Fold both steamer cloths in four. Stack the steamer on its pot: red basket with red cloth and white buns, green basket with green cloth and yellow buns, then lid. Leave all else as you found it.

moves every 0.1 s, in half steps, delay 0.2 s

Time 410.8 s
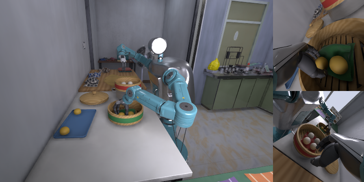C522 R469571572500600500519500402040t515519624i521574625m504574625e510550638 L480616437497600502579504439056t515489624i522418625m504417625e556577377

L483446504500498500500
L463450506500496500500
L439458511500494500500
L418468513498490499500
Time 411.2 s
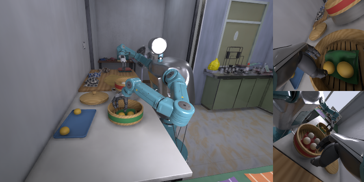C522 R470571572500600500519500402040t515519624i521574625m504574625e510550638 L477604438497600502580504440056t515489624i522418625m504417625e552576378

L406480516498488499500
L399492517500488500500
L394500519499488502500
L389502519499488502500e417498551
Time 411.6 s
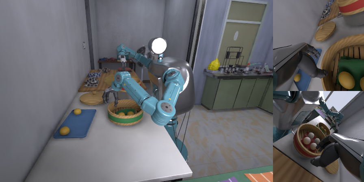C522 R469571572500600500519500402040t515519624i521574625m504574625e510550638 L460598441498600502584503446056t515489624i522418625m504417625e534581384

L385502518499486502500
L384502517499486502500
L387506519499486502500
L393506517498488504500
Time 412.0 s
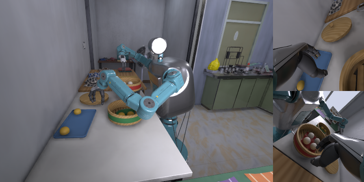C522 R469571572500600500519500402040t515519624i521574625m504574625e510550638 L437598445498600502588502453056t515489624i522418625m504417625e516581395

L398514515500488504500
L400528515500488504500
L409542513499488502500
L425550511499490502500
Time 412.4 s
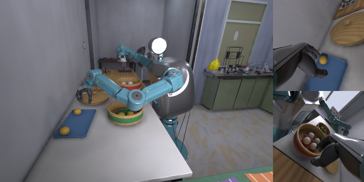C522 R470571572500600500519500402040t515519624i521574625m504574625e510550638 L416600448498600502592503461056t515489624i522418625m504417625e502577409

L449552506498494504500
L471554501
L486558498
L494562499499498502500
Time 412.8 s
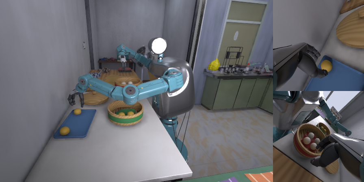C522 R469571572500600500519500402040t515519624i521574625m504574625e510550638 L402610451497600501594503466056t515489624i522418625m504417625e494575423

L498550499
L498526499
hold
hold
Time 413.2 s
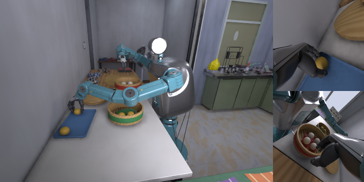C522 R469571572500600500519500402040t515519624i521574625m504574625e510550638 L401620451497600501594503467056t515489624i522418625m504417625e494580426

hold
Lt500494500i500505500m500505500
hold
Lt500494500i500505500m500505500
Lt500496500i500505500m500505500
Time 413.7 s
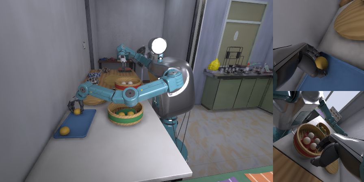C522 R469571572500600500519500402040t515519624i521574625m504574625e510550638 L401621451496600501594504467052t515487624i522420625m504420625e494580426

Lt500496500i500505500m500505500
Lt500501500i499500500m500505500
Lm500505500
Lt500497500i500502500m500501500
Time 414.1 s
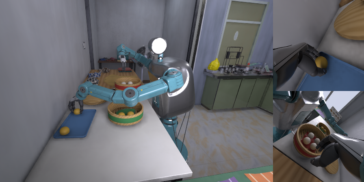C522 R469571572500600500519500402040t515519624i521574625m504574625e510550638 L401621451496600501594504467043t515483624i521424625m504426626e494580426

Lt500495500i500503500m500499500
hold
Li500503500m500501500
Lm500502499
hold
L500500500
L500490500
L502480501
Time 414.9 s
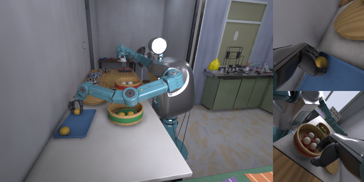C522 R469571572500600500519500402040t515519624i521574625m504574625e510550638 L401621451496600501594504467042t515483625i521425626m504427625e494580426

L502472501
L503470499500502500500
L503470499
L504470500500502500500
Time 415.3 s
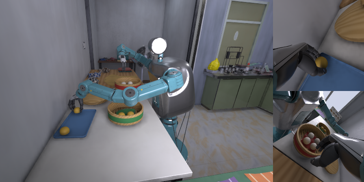C522 R469571572500600500519500402040t515519624i521574625m504574625e510550638 L401617451496600501594504467041t515482625i521426626m504427625e494579425

L511470500500504500500t500496499i500503499
L515470500500508500500e504488480
L524468500501512498500
L535466500501516498500
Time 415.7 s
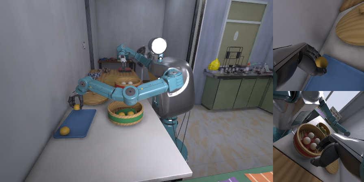C522 R469571572500600500519500402040t515519624i521574625m504574625e510550638 L402611451496600500594504465041t515482624i521426626m504427625e494577424

L547464503500524500500
L556466501500528500500
L565468500500532500500
L572474501501536498500
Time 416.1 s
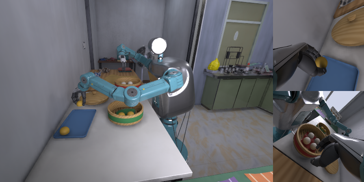C522 R469571572500600500519500402040t515519624i521574625m504574625e510550638 L409604451496600501589504454040t515482624i521426625m504427625e497576417

L574482501501538498500
L573490503501536498500
L573496503501536498500
L574496501501538498500
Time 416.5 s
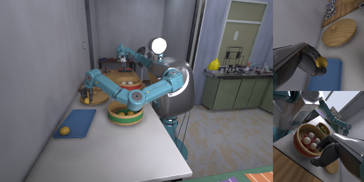C522 R469571572500600500519500402040t515519624i521574625m504574625e510550638 L423598451496600501575504434040t515481624i521426625m504427625e503578408

L576498500501538498500
L578498501501538498500e531506470
L580498502501540498500
L582498503501540498500
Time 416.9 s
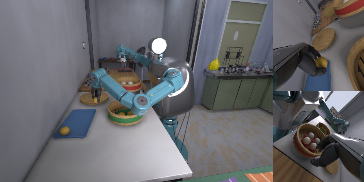C522 R469571572500600500519500402040t515519624i521574625m504574625e510550638 L439598451497600502555504417040t515481624i521426625m504427625e509581402

L580500502501540498500
L580500502501540498500
L578498501501540498500
L575498502499538497500
